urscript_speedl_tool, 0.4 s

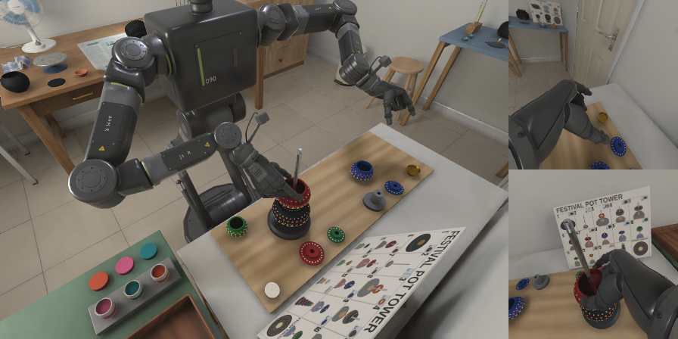R 102 554 457, 69 69 21, 29 0 -96, 43, tips 14 7 124, 15 85 126, 6 45 63, -10 43 56, -22 42 51. L 480 519 724, 34 67 -66, -89 0 -46, 64, tips 15 7 124, 15 -100 125, 6 -44 74, -10 -40 66, -21 -39 60. Base. Camera 1515, 0 73 68, 100 1 0

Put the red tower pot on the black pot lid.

speedl(in_tool([-0.002, 0.001, -0.016, 0.00, 0.00, 0.00]), a=5) # right
rq_move(122) # right
set_thumb([-0.001, -0.018, 0.000]) # right
set_index([0.000, 0.019, 0.000]) # right
set_middle([0.000, -0.001, 0.005]) # right
set_ring([0.000, -0.002, 0.006]) # right
set_little([0.001, -0.002, 0.002]) # right
speedl(in_tool([0.000, 0.000, 0.000, 0.00, 0.00, 0.00]), a=5) # left
rq_move(86) # left
set_thumb([0.000, 0.000, 0.000]) # left
set_index([0.000, 0.000, 0.000]) # left
set_middle([0.000, 0.000, 0.000]) # left
set_ring([0.000, 0.000, 0.000]) # left
set_little([0.000, 0.000, 0.000]) # left
set_base([0.000, 0.000, 0.000])
